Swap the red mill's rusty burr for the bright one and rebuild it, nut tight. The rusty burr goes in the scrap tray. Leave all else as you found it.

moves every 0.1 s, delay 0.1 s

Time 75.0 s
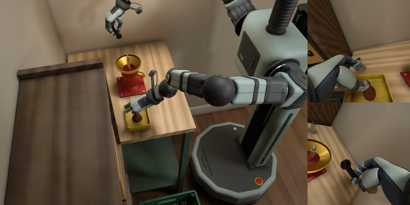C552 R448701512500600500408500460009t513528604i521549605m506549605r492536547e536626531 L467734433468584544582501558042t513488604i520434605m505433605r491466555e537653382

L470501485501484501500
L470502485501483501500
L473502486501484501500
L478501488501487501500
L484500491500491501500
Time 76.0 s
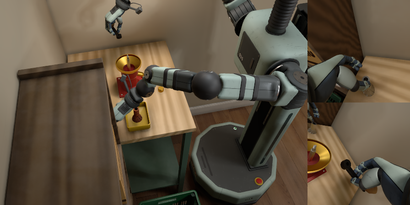C552 R448701511501600500408500460009t513528604i521549605m506549605r492536547e536625531 L445734421451582530553500585042t513488604i520434605m505433605r491466555e531663396

hold
hold
L502502500t500497500i500503500m501503500
L501506501t500496500i499502500m500501500
L501512502t500499500
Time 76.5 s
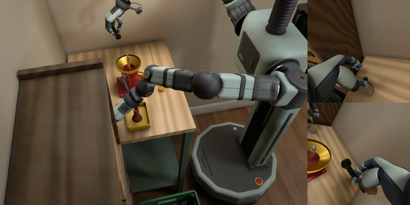C552 R447701512501600500408500460009t514528605i519549606m506549605r492536547e536625531 L445735421451582530553500585042t513488604i520434605m505434605r491466555e531663396

L501516502t500499500i500501500m500501500
L502518502t500494499i500504499m500503499r500500499
L501516500t500499500i500501500m500501500r501500500
L501512500t500497500i500502500m500501500
Rt502521491 L502507499t500502501i500499501m500500501r500500501
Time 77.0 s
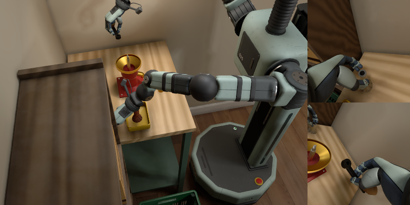C552 R447701512501600500408500460009t514528605i519550606m506549605r492536547e536626531 L445743423451582530553500585033t513483604i520438605m505437604r491466555e530669398

L502503499t500502500i500499500
hold
hold
Lt500498500i500502500m500502500
Lt500495500i500505500m500505500
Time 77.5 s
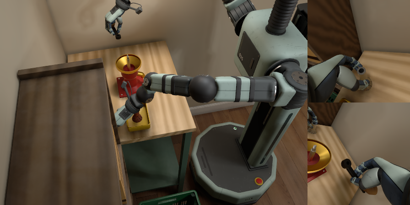C552 R447701512501600500408500460009t514528604i519550606m506549605r492536547e536625531 L445745423451582530553500585036t513485604i520436605m505436605r491466556e530671399

Lm500505500
Lt500496500i500505500m500505500
Lt500496500i500505500m500505500
Rt501521492 Lt500496500i500505500m500505500
Lt500496500i500505500m500501500
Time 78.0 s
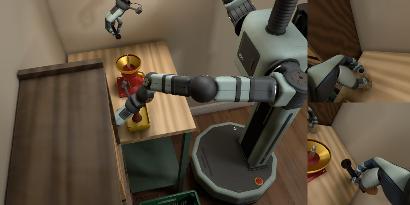C552 R447701512501600500408500460009t514528604i519550606m506549605r492536547e536625531 L445745423451582530553500585023t513479604i520443605m505443606r491466556e530670399

Lt500496500i500505500
Lt500498499i500501499m500502499
Lt500493498i499503498m500505498r500500498
Lt501489497i499506498m500508498
Lt501487497m500507498r500500497
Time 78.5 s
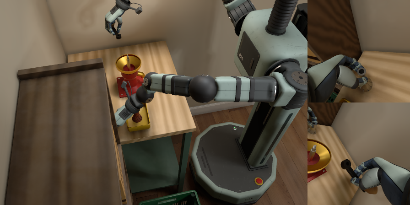C552 R447701512501600500408500460009t513528604i519549606m506549605r492536547e536625531 L445745423451582530553500585019t513477604i520446605m505445605r491466555e530670399

Lt501492498i499504499m500504499
Lr500500498
Lr500500498
Lr500500498
hold
Li500504499r500500498
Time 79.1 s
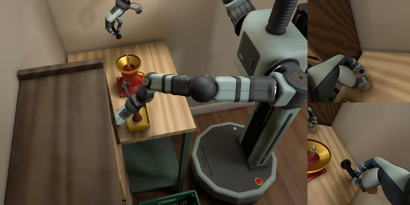C552 R447701512501600500408500460009t513528604i519549606m506549605r492536547e536625531 L445745423451582530553500585018t513477604i519446605m505446605r491466551e530670399

L502495499
L502491499
L501482499t500492498r500499498
L502475500t500491497m500505498e502490495
L503467504500503501500t501489497i499505499e503484493
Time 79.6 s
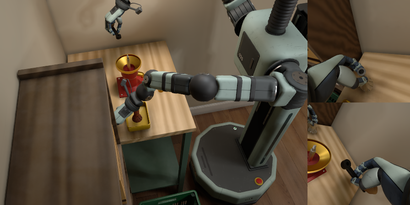C552 R447701511501600500408500460009t513528604i519549606m506549605r492536547e536625531 L445741423451582530553500585018t513477604i520446605m505446605r491466549e530668398

L505464509500507500500t501488497i499506499m500506498r500499499
L507462516500511500500
L509461522500515500500t502487497i499507498m500507498r500499499
L510461526500518500500
L510460528500519500500
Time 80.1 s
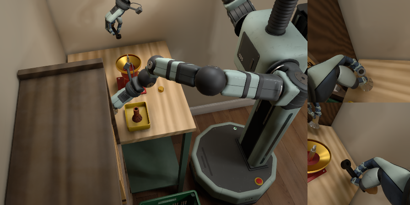C552 R447701512501600500408500460009t513528604i519549606m506549605r492536547e536626531 L447724430456582537565501576017t512476604i520446605m505446605r491464547e533656394

L510460529501519500500
L510460529501519500500
L510460529500520500500
L510461529500520500500
L511465531500519500500
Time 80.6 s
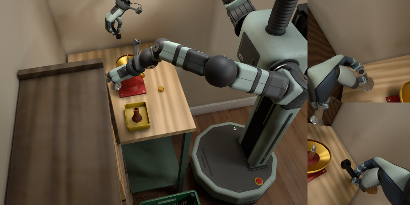C552 R447701512501600500408500460009t513528604i519549606m506549605r492536547e536626531 L452702448473582551589501546017t513476604i520447605m505446606r491464547e538644392

L512469535501519500500
L513478539501519500500
L513484542500519500500
L514491542500519500500
L514494541500518500500
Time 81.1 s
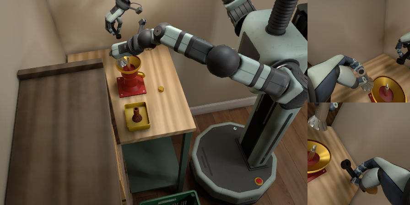C552 R447701512501600500408500460009t513528604i519549606m506549605r492536547e536626531 L458690468493582557599500512017t513476604i520447605m505446606r491464547e540640397

L512498533500514500500
L509501524500510500500
L505502513501506500500
L503503504
hold
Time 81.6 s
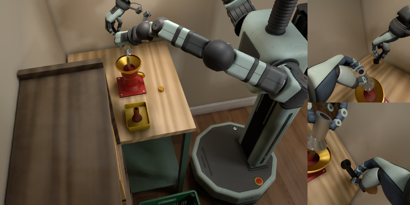C552 R447701512501600500408500460009t513528604i519549606m506549605r492536547e536626530 L462690482504582557600500492017t513476604i520447605m505446606r491464547e539642405

hold
hold
L502499499
hold
hold
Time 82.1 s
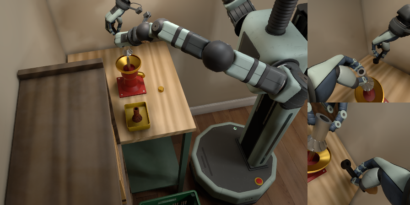C552 R447701512501600500408500460009t513528604i519549606m506549605r492536547e536626530 L462691482504582558600500493017t513476604i520447605m505446606r491464547e538643405

hold
L502500499499500501500
L502502500497500501500
L503505500496500502500
L502508500496500502500
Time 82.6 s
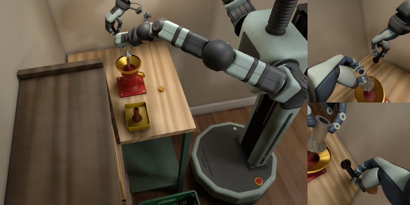C552 R447701511501600500408500460009t513528604i519549606m506549605r492536547e536626531 L462692483504583555600501492017t513476604i520447605m505446606r491464547e539643406

L502513500t503487496i499506498m499507497
L502516500498500501500
L502519499
L502520499
L502524498e492517498
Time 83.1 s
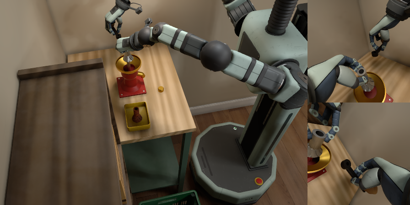C552 R447701512501600500408500460009t513528604i519549606m506549605r492536547e536626530 L462701483502586552600502492017t514476604i520446605m504447605r491464547e538645408

L502526498
L502526499
L502525499
L502521499
L502515499t500487496m501505498
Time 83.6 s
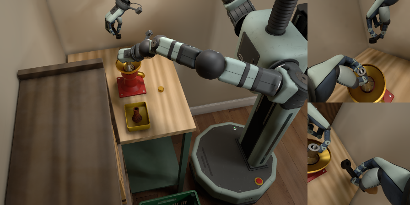C552 R447701512501600500408500460009t513528604i519549606m506549605r492536547e536626530 L462715483502586552600502492017t514476604i520446605m504447605r491464547e534652407

Rt503522492i499489496m498490496 L502508499
L502505499t500490498i499505499m500504499
Lt501497499i500502499m499502499
Lt501500500i500499500m499500500
Lt501501500
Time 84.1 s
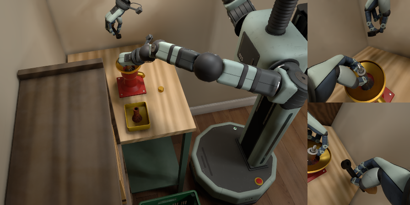C552 R447701512501600500408500460009t513528605i521549606m504549606r492536547e536626531 L462719483502585552600503492018t513476604i520446605m505446605r491464547e533655407

Rt503522491i498490496m500491496 Li500499500m500499500
Lt501501500i500499500m500499500
Lt500503500i500497500m500497500
Lt500507500i500493500m500492500r500501502
Lt499510500i500490500m501489500r500502505
Lt499508500r500502506
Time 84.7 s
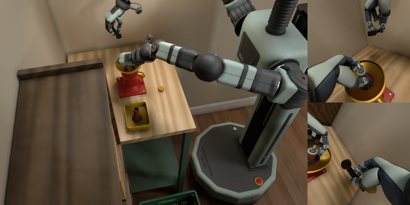C552 R447701512501600500408500460009t513528605i521549606m505550606r492536547e536626530 L462719483502585552600502492025t514480604i520442605m504443605r491464547e533655407

Lr500501505
Lr500500504
hold
Lr500500502
hold
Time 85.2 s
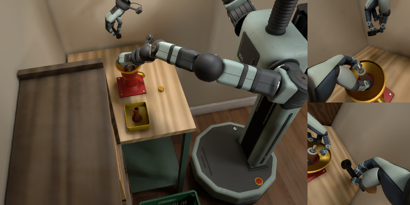C552 R447701512501600500408500460009t513528605i521549606m505550606r492536547e536626530 L462719483502585552600502492042t513488604i520434605m505434605r491466555e533655407

hold
L501496497
L501492495
L501486492
Rt504521492m500490495 L502482488
L504478484
R502498498 L507477481501498500500
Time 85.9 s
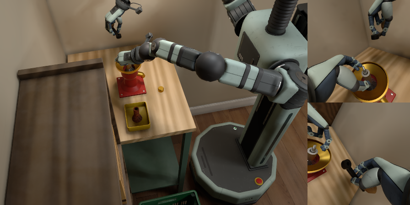C552 R447701512501600500408500460009t513528605i521549606m505550606r492536547e536626530 L462715481502586552600503493042t513488604i520434605m505434605r491466555e534652404

R504498494502501501500 L515481476501495500500
R508498488503503502500 L524486472501492500500
R514498478506506502500 L534491468502489499500
R519498470508509503500 L541495465502487499500e514485464
R522499465509511504500 L544497463502487500500
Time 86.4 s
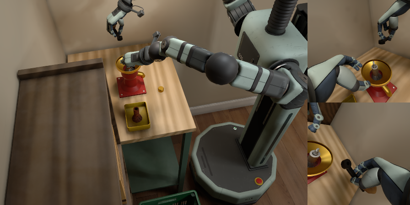C552 R449701509499600502407500463009t514528605i522549606m506550606r492536547e538622526 L469706469497585553600503501042t513488604i520434605m505434605r491466555e540642390

R522502465510512504500 L544498463502487500500
R518505472508510503500 L544498464502486499500
R512507481505506502500 L543498465502486499500
R507506491503503501500 L539498469501487499500
R503505497 L534499474501489499500
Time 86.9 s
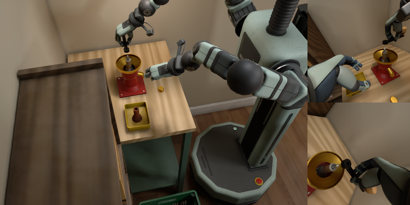C552 R459703494494598518402498481009t514528605i522549606m506550606r492536547e543616508 L491704451484582554597501526042t513488604i520434605m505434605r491466555e551633376

L525499481501492500500
R501501500 L516500488500495500500
L508500494
hold
hold
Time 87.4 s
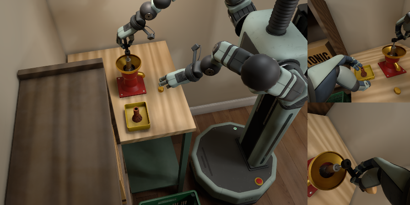C552 R460705492494598520402498482009t514528605i522549606m506550606r492536547e542616506 L504704440476582552591501540042t513488604i520434605m505434605r491466555e557628374

hold
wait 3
R501499501 L501500502
hold
hold
hold
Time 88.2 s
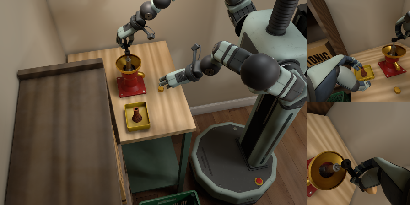C552 R460705492494598520402498482009t514528605i522549606m506550606r492536547e542616507 L504704440476582552592501540042t513488604i520434605m505434605r491466555e557627374

hold
R501499500i496489495m499489494
R501500501499499500500
R501502502
R501503502499499500500
R501505501499499499500t502521491m499491496
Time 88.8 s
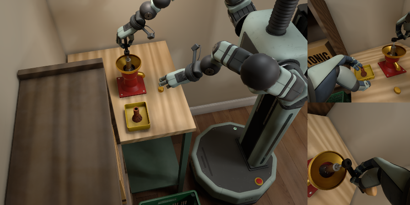C552 R460705493494598519402498481009t514528605i519550605m506549605r492536547e542616508 L504704440476582552592501540042t513488604i520434605m505434605r491466555e557627374

R501506500
R501507500
R501508499
R501508499
R501508500
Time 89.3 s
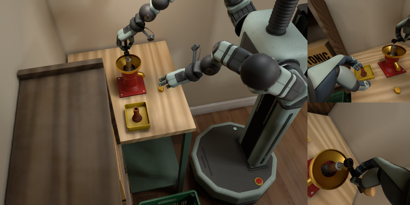C552 R460709493495598518402499480009t514528604i519550605m506549605r492536547e540618508 L504704440476582552592501540042t513488604i520434605m505434605r491466555e557627374

R501507500
R501507500
R501505500
R502504501t501521492m499490495
R501503501
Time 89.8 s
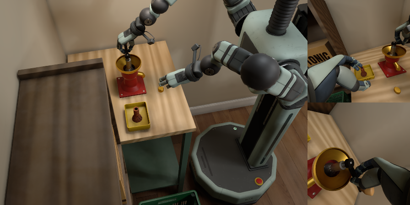C552 R460713493495598518402498480009t514528604i519549605m506549606r492536547e538619508 L504704440476582552592501540042t513488604i520434605m505434605r491466555e557627374

hold
hold
hold
Ri499490497
hold
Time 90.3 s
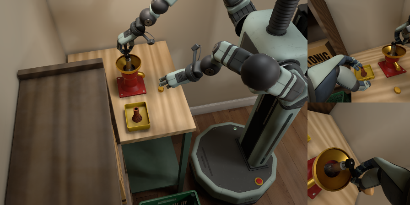C552 R460713493495598518402498480009t513528604i519549605m506549606r492536547e537620508 L504704440476582552592501540042t513488604i520434605m505434605r491466555e557627374

hold
R502500501502500501500
R502499500504500501500
R501497499506499501500
R501496498508499502500
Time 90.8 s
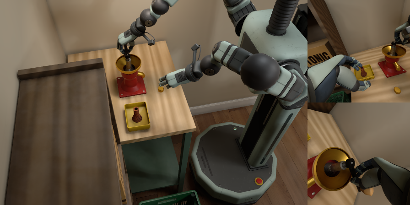C552 R460713493494598520402498480009t513528604i520550605m506549606r492536547e538619506 L504704440476582552592501540042t513488604i520434605m505434605r491466555e557628374

R501495498509499503500
R502495497510499503500
R502495498508499502500
R502497498506500501500
R501498499503500501500
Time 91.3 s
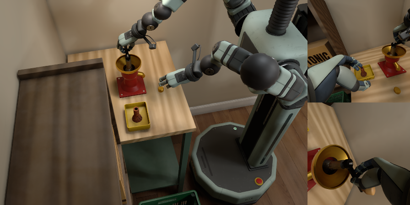C552 R460712493490594534403497478009t513528604i520550606m506549606r492536547e539619498 L504704440476582552592501540042t513488604i520434605m505434605r491466555e557627374

hold
hold
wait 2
R501500499
R501501499499500500500
R501502500497500500500
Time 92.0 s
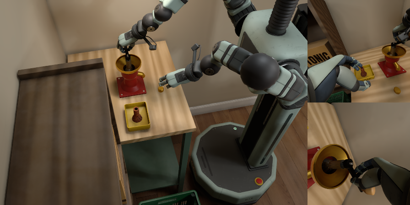C552 R460711492489592537403497478009t513528604i520549606m506549606r492536547e539619496 L504704440476582552592501540042t513488604i520434605m505434605r491466555e557627374

R502503500496500499500
R502503500
R501502499499500500500
R501500499499500500500
hold
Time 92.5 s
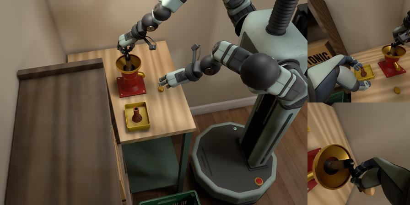C552 R460713493490594533403497478009t513528604i520549606m506549606r492536547e538619498 L504704441476582552592501540042t513488604i520434605m505434605r491466555e557627374

hold
Rt501516495i499492498m499492496
R501499499t500505498i500497499m500497498
Rt500499500i500501500m500501500
hold
Rm500501500
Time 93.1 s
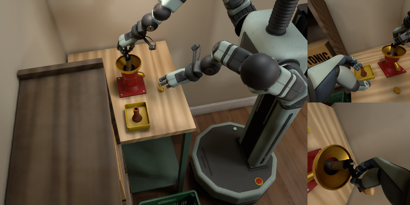C552 R460713492490594532402497478010t512527605i521550606m505550606r492536547e538619499 L504704440476582552592501540042t513488604i520434605m505434605r491466555e557627374

Rt500500499i500501500m500501500
Rt500498500i500503500m500503500
Rt500494500i500508500m500507500r500499502
Rt500491500i499509500m500509500r500498505
Rt500493500r500498507
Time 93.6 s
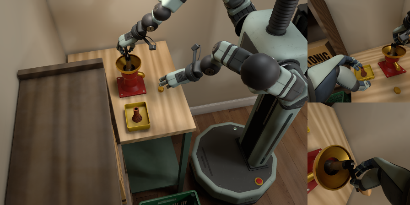C552 R460713492490594532403497478015t512525604i520553606m505552606r492536547e538619499 L504704440476582552592501540042t513488604i520434605m505434605r491466555e557627374

hold
Rt500499500r500500504
hold
hold
Rm500501500r500500501
R502496499t500497500i500503500m500503500
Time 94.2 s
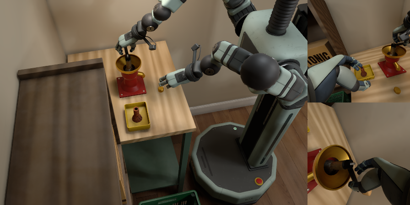C552 R460713492490594532403497478031t512518604i519561606m506561606r492534555e538619499 L504704440476582552592501540042t513488604i520434605m505434605r491466555e557627374

R502492499
R502485497
R502480495
R505477493500499500500
R510478492499498500500m500501499
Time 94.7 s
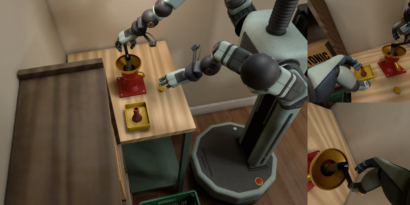C552 R460707491490594532403497478036t512515604i520564606m506563606r492534555e541617499 L504704440476582552592501540042t513488604i520434605m505434605r491466555e557627374

R520484489498495499500t501497500i500503499m500503499
R530492486496493498500m500503500
R539500483495490497500
R546506481495488496500t500499500e518490517
R549510481495488495500
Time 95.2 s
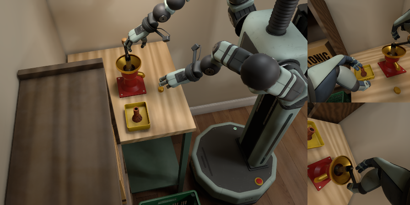C552 R474702484489596526406499466042t513512604i520566605m506566605r492534555e551611502 L504704440476582552592501540042t513488604i520434605m505434605r491466555e557627374

R546513481494488496500
R538521484494488496500
R530530489494487496500
R519541493494487495500
R511549497494487495500
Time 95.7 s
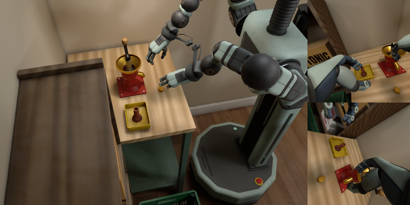C552 R494711476492599515415501447042t513512604i520567605m506567605r492534555e554609511 L505704440476582552592501540042t513488604i520434605m505434605r491466555e556627374

R506553499494488496500
R505554500494488496500
R504550500495489497500
R504543500496490497500
R503529500497493498500
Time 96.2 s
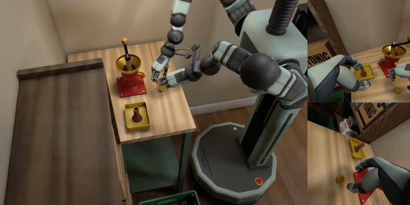C552 R498741475498600503430501429042t513512604i520567605m506567605r492534555e531628521 L504704440476582552592501540042t513488604i520434605m505434605r491466555e556627374

R503517500498496499500
R503508499499498500500
R502503499
hold
hold
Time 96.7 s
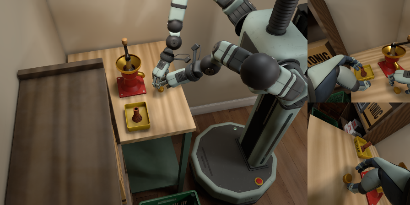C552 R499748475500600500434500425042t513512604i520567605m506567605r492534555e524637524 L504704440476582552592501540042t513488604i520434605m505434605r491466555e556627374

hold
R500503499t500503500i500497501m500497500
R500507499t500505499i500499500m500498499
R500512499t500502500m500498500
R500515499t500501500i500499500
R500516500t500504500i500497500m500497500r500500499
R500515500t499500500i500499500m500499500r499500500
